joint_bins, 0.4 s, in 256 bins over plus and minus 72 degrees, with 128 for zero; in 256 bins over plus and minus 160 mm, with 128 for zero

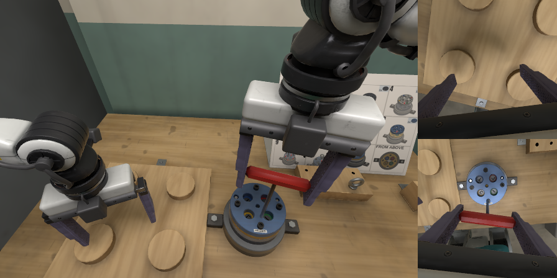R joints 105 32 -79 118 -69 100 -75, 334 -96 229, 0 0 -100, -27 -96 0, 95. L joints 99 56 -105 133 -91 81 -81, 326 203 71, 0 0 -100, 38 -92 0, 128. Torso joints 385. Base. Camera 153 3 502, 73 3 -68, 3 -100 0

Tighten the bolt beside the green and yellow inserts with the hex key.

126 129 130 129 128 129 115 170 128 128 128 128 128 128 128 255 128 128 128 128
